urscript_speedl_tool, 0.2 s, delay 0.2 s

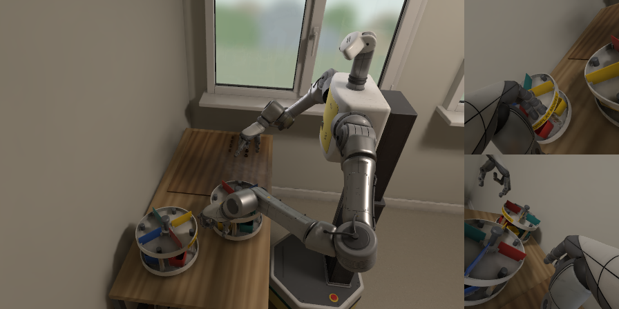R 89 854 1170, -13 99 -8, -88 -15 -44, 73, tips 9 -10 133, 16 111 135, 7 47 80, -11 44 71. L -42 891 749, 0 100 0, 85 0 -53, 65, tips 12 -10 134, 25 -91 135, 7 -91 135, -11 -43 71. Base. Camera 1129, 1 59 80, 100 -2 0

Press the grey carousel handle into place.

speedl(in_tool([-0.054, -0.036, 0.020, -0.06, 0.00, -0.05]), a=5) # right
rq_move(75) # right
set_thumb([0.000, 0.000, 0.000]) # right
set_index([0.000, 0.000, 0.000]) # right
set_middle([0.000, 0.000, 0.000]) # right
set_ring([0.000, 0.000, 0.000]) # right
speedl(in_tool([-0.002, 0.000, 0.001, 0.00, 0.00, 0.00]), a=5) # left
rq_move(95) # left
set_thumb([0.000, 0.000, 0.000]) # left
set_index([0.000, 0.000, 0.000]) # left
set_middle([0.000, 0.000, 0.000]) # left
set_ring([0.000, 0.000, 0.000]) # left
set_base([0.000, 0.000, 0.00])
